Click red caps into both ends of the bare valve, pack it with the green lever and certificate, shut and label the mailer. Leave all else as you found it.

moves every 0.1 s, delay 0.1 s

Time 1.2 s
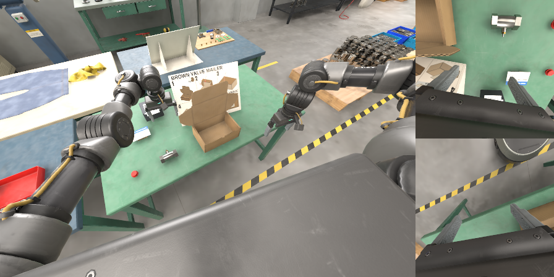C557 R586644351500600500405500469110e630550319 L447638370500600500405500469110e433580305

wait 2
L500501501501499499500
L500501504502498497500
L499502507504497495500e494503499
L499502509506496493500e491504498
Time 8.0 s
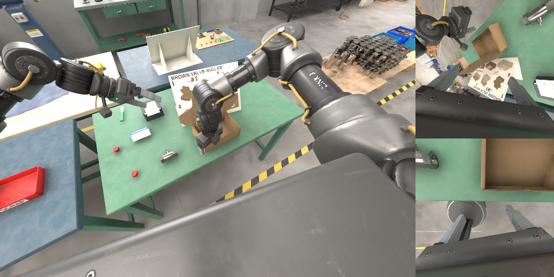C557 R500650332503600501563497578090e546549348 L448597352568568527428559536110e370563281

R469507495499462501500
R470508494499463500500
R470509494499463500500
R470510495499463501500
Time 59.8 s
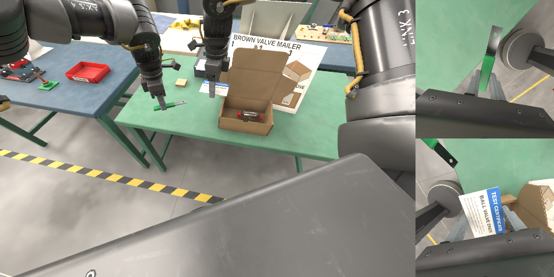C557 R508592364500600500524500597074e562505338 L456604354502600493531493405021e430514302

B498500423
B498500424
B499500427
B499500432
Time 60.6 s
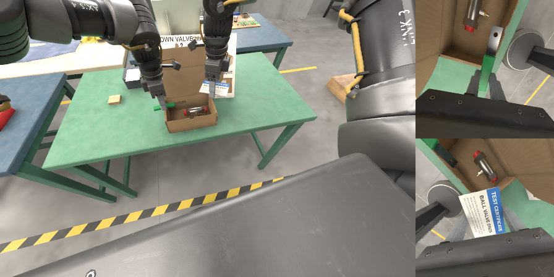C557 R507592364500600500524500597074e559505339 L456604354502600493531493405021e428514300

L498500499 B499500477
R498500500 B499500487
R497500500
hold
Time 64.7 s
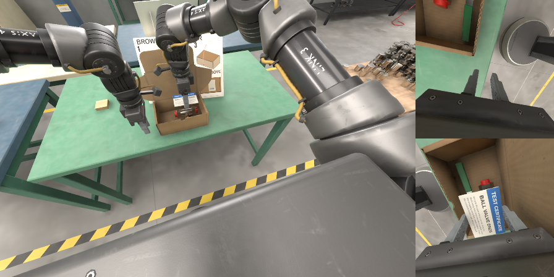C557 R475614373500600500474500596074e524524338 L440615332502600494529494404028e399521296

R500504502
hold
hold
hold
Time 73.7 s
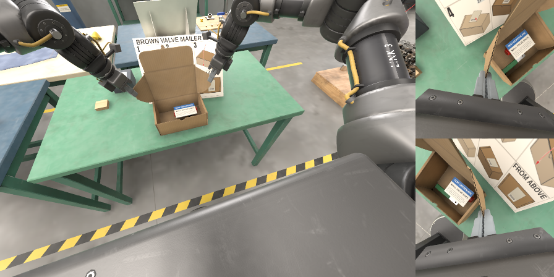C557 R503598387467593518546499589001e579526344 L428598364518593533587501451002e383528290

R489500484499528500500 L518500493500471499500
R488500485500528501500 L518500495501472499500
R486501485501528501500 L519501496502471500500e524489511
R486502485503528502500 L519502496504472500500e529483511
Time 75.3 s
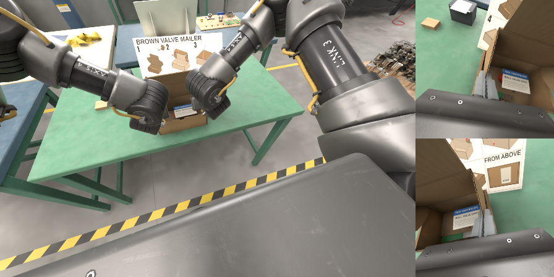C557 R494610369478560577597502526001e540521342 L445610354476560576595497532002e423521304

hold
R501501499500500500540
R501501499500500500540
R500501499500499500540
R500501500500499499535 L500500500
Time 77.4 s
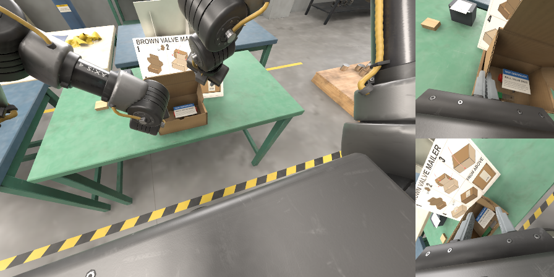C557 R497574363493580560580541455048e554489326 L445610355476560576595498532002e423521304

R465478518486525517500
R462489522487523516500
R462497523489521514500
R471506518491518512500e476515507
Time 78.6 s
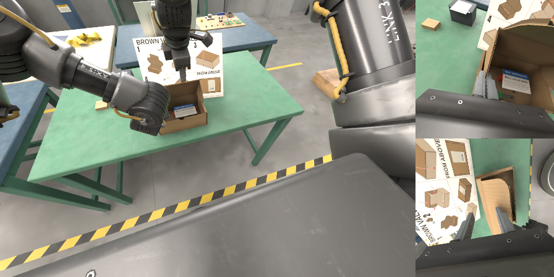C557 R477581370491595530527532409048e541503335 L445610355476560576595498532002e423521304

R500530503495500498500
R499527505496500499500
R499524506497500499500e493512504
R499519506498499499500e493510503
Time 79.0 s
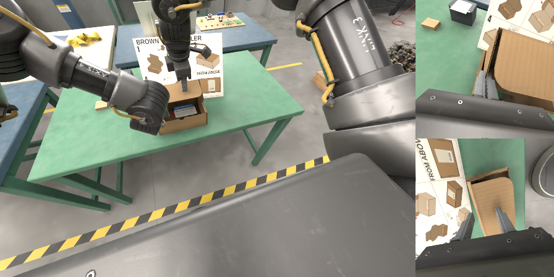C557 R476591370493597523527524407048e539509337 L445610355476560576595498532002e423521304

R499512504e496507502
R500507503
R500503502
hold
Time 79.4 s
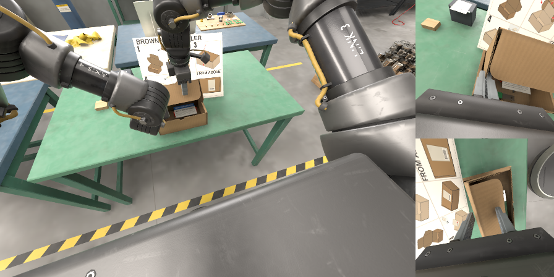C557 R476595371494598521528522407048e537511338 L445610355476560576595498532002e423521304

hold
L500500500500500501518
hold
hold
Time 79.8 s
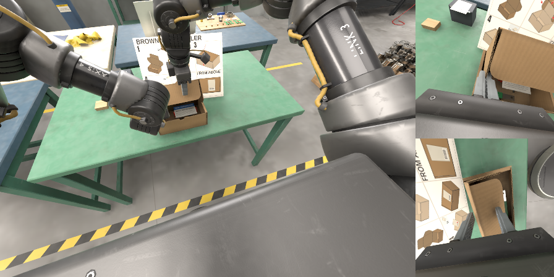C557 R476596371494598521528522407048e537511338 L445610355476560576595498532007e424521304

hold
L500500500500500500500
hold
L501499500
L501498498
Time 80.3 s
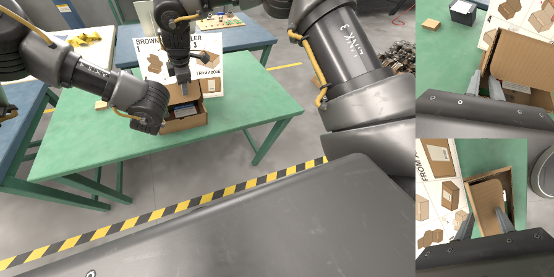C557 R476596371493598521528522407048e537511338 L446609355476560576595498532020e424521304

L502494494e507490498
L503489488e516480495
L499486485498500500500e508474491
L489485484495500499500e486475487
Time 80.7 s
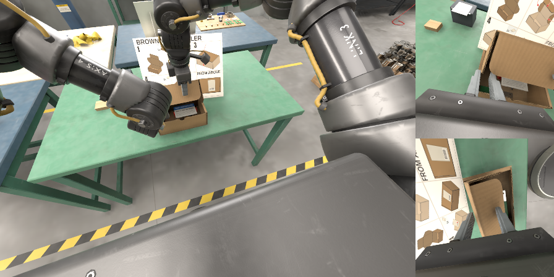C557 R476596371493598521528522407048e537512338 L446607351476560576595498532020e427517303

R500501501 L473485486492500497500e454480482
L459486490489500496500e426487475
R500504498503500500500 L451486493486500495500
R501508494505500501500 L450485496484500495500
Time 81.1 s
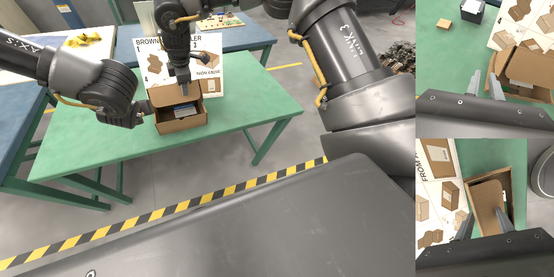C557 R476596371493597522528523407048e537512338 L431599345479573565595499532020e401507292

R503512491509500503500 L453483498483500495500
R504517490512500504500 L455482499482500494500
R505520490514500504500 L462485500485500495500
R504522491515500504500 L472490500489500496500
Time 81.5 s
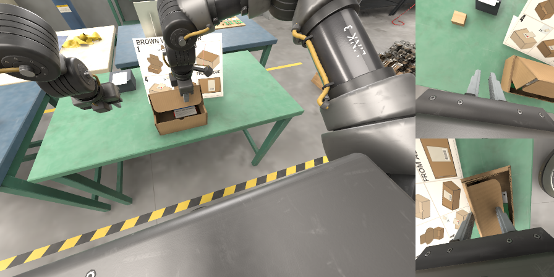C557 R477602367489592538526540412049e540513340 L412592345485588546595499532020e381506277

R504522491514499505500 L483495501493500498500e494496491
R503520492511499504500 L493497501
R503517493504500501500
R503513494495500498500 L500500501
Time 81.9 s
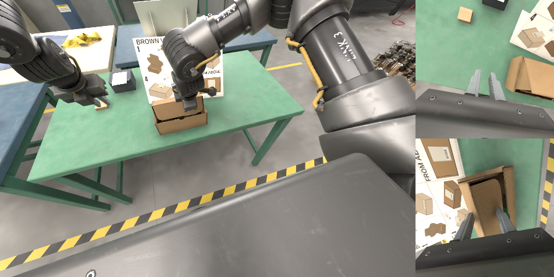C557 R478609363484584552524554419049e539516341 L408590344487591540595500532020e379505275

R503512495488500496500 L499501501
R502512495484500495500
R502514495483500495500
R502517495485500495500e499510503
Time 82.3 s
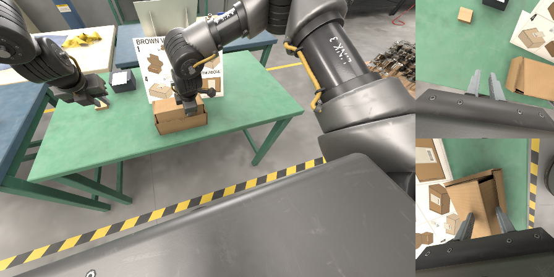C557 R479614360490594534526535410048e540521342 L407591345487590541595500532020e379505275

R501518496489500496500e496509502
R501516497494499498500
R501511499
R501506500499500500500
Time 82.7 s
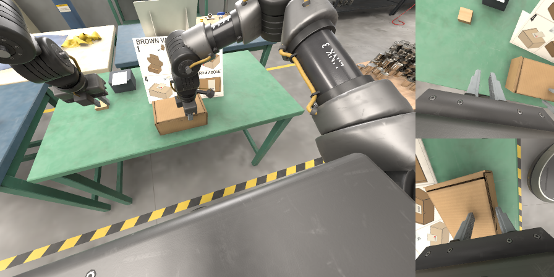C557 R480620359493597524528525407048e539524343 L408591345487590541595500532020e379505274

R500503500
hold
hold
hold
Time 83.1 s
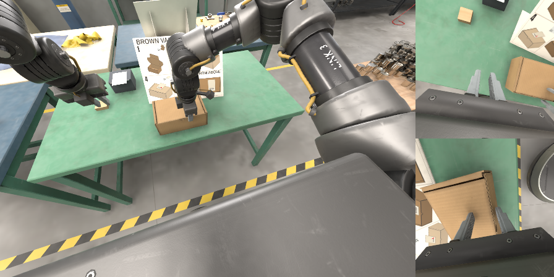C557 R480621359493597523528524407048e539525343 L407591345487590541595500532020e379505275

R501494498
R502486496
R502472495
R502462494
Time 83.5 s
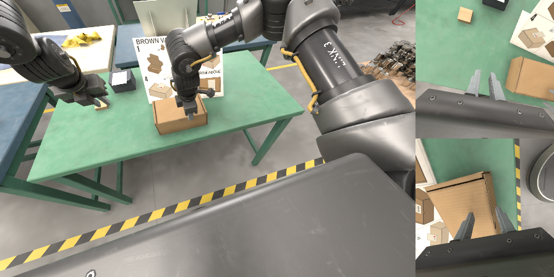C557 R480617358493597523528524407048e539523343 L408591344487590540595500532020e379505274

R501459495
R501463497
R500475499
R500487500
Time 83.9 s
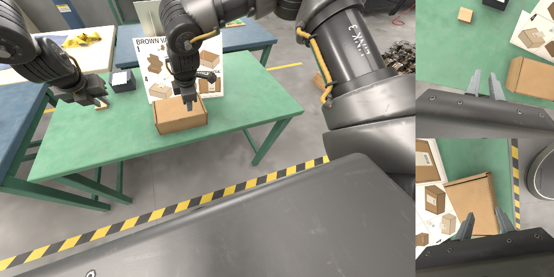C557 R481601356493597523528525407048e543513340 L407591345487590541595500532020e379505275

hold
hold
R500500500
Re499496498
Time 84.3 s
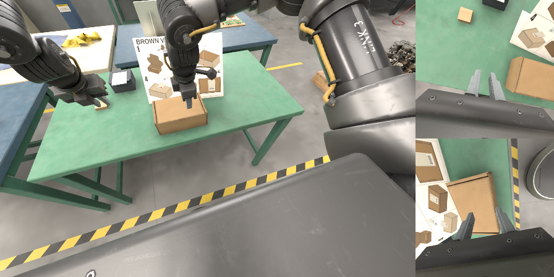C557 R481599356493597523528524407048e543511339 L407591345487590540595500532020e379505274

hold
hold
B501500501
B510500510
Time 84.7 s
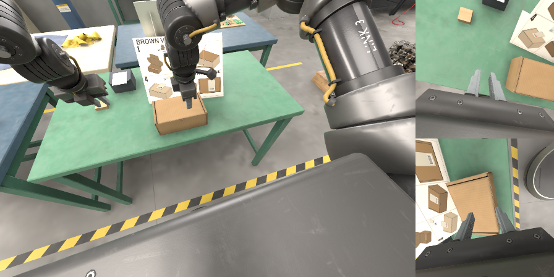C557 R481599356493597523528524407048e543510339 L407591345487590541595500532020e379505275

B524501524
L497502502 B535501536
R495503504 B536501536
R497502502 B526501526
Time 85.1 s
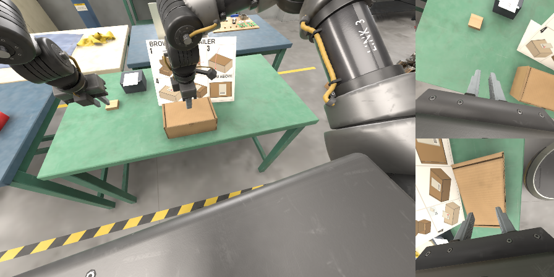C557 R481599356493597523528524407048e543510337 L407591344487591540595500532020e379504273

hold
R506495493 L506494494
hold
hold
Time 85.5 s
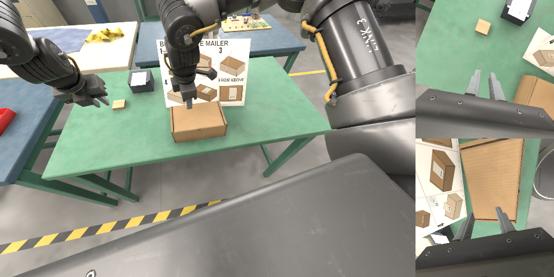C557 R481599355493597523528524407048e543509337 L408590344487590541595500532020e379504273

hold
hold
hold
hold
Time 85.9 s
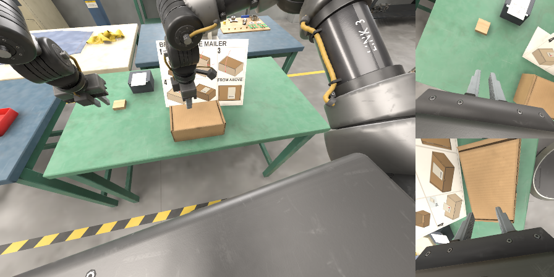C557 R481599356493597523528524407048e544510337 L408591344487591540595500532020e380505273

R502497496
L501498497500500500500
R499501501 L499501501500500500510
L498502508503498498500
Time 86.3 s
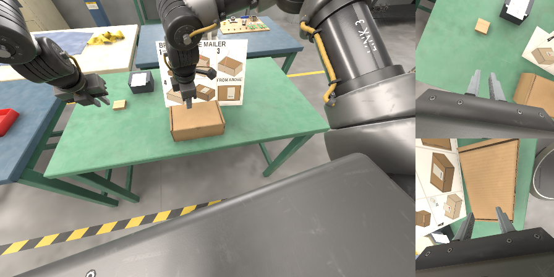C557 R481599356493597523528525407048e542510339 L407590345487590541595500532020e379505275

L500502514507495496500
L500502525513490492500
L499502538520486488500
L498505548524484484500
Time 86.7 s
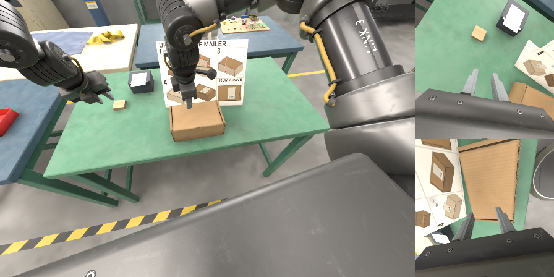C557 R481599356493597523528524407048e542510339 L407591355490583555589482543030e375511276

L498505552526483480500e484536504
L498505552527484478500e484541504
L498504551527486476500e484549504
L498504550526488475500e487553504
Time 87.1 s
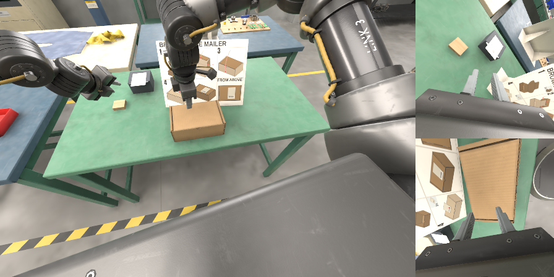C557 R481599356493597523528524407048e543510338 L407594375496563577569446548030e371523277

L497505550526489473500e493557507
L498508549526492472500e499561508
Re500500500 L498511547525494471500e508564512
L498515540523497472500e516565513
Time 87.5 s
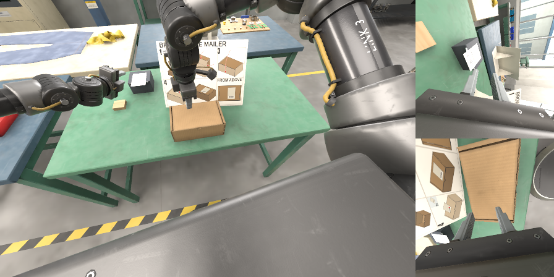C557 R481599356493597523528524407048e543510338 L406597398503529596528408527030e370553282

L498520531521499475500e522563511
L499520519516500482500e522552509
L500516509510500489500e517535505
L501508503506500495500e510519502
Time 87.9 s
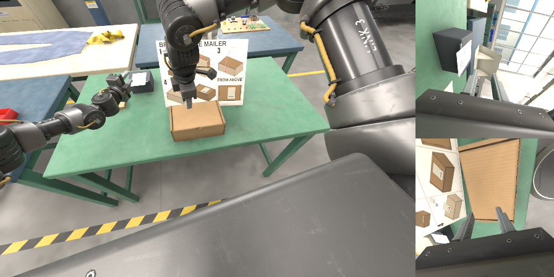C557 R481599356493597523528524407048e543510338 L406605407507507599502400507030e377570286

L502504500e505508501
hold
L500500500
hold
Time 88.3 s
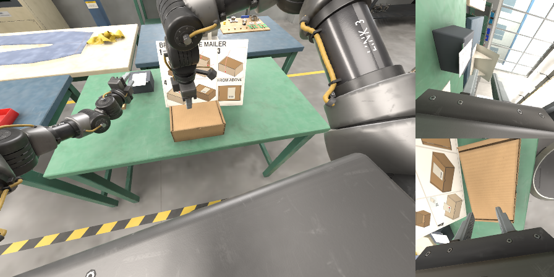C557 R481599356493597523528524407048e543510338 L406606408507503600500400503030e379575286

hold
hold
L500507499
L500515499500501500500
L500526500
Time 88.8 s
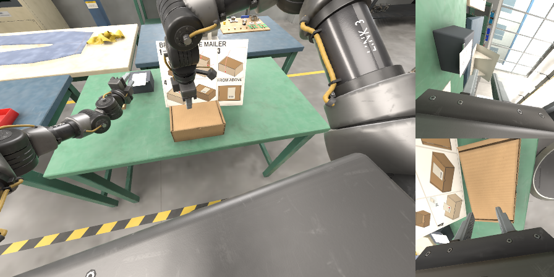C557 R481599356493597523528524407048e543510338 L406608408507503600500400503030e380578286

L500531503500501499500
L501528508
L501520513
L502511516
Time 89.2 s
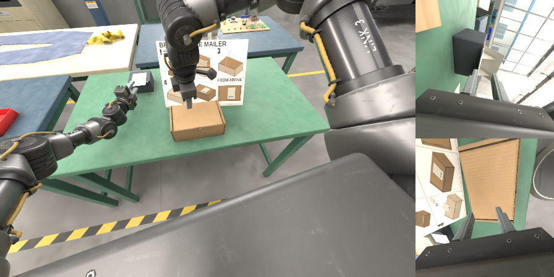C557 R481599356493597523528524407048e543510338 L406620410509503600499400503030e389587289

L501505516
L500501511
L500500506
L500500502
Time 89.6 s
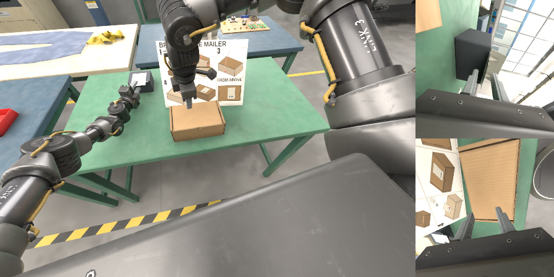C557 R481599356493597523528524407048e543510338 L406622416509503600499400503030e397590292

hold
hold
L500500500500500500470
hold
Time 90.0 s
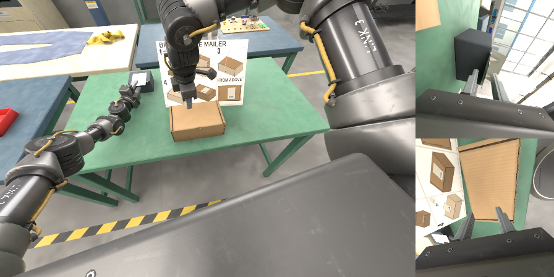C557 R481599356493597523528524407048e543510338 L406622416509503600499400503030e397590292

hold
hold
hold
hold
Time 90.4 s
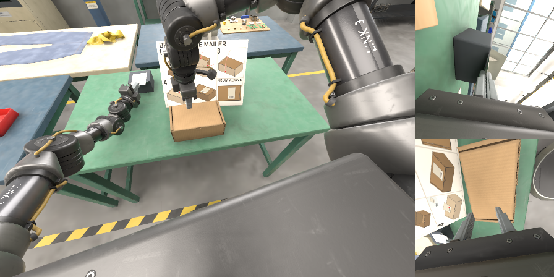C557 R481599356493597523528524407048e543510339 L406622416509503600499400503000e397590292

hold
hold
R503496507498501500460 L500497499
R506491516495502499460 L501492498
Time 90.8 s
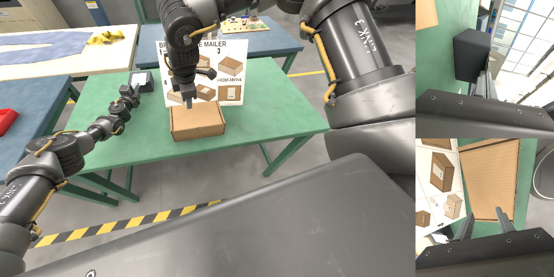C557 R481599356493597523528524407048e543510339 L406622416509503600499400503000e398590292

R511485528491504498460 L502481494499500500500
R515481535488506497460 L504473489499501500500e470472495
R516483536488506497472 L508472481496501500500
R514488532489505497500 L514474473493500500500
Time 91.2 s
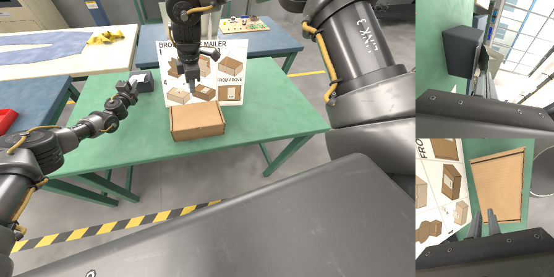C557 R486592369497600509522509403006e544509339 L407614413509505599499400505000e389582291

R509494521493504498500 L523477463491500501500
R504498509497502499500 L531482456491500501500
L537486454492500500500e480478487
L541490456493501500500e488483492
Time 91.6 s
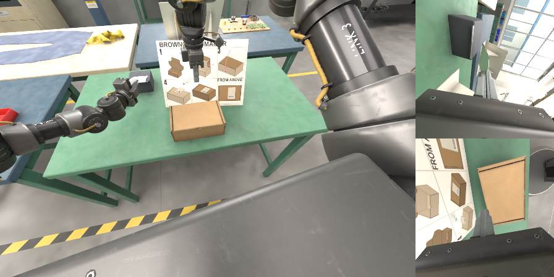C557 R490590377500600499518499402000e538511338 L420604394508519598500402519000e372567283

L545493459494501500500e496490498
L547495463495500500500e504496505
L550496465e512499512
L552496468498500499500
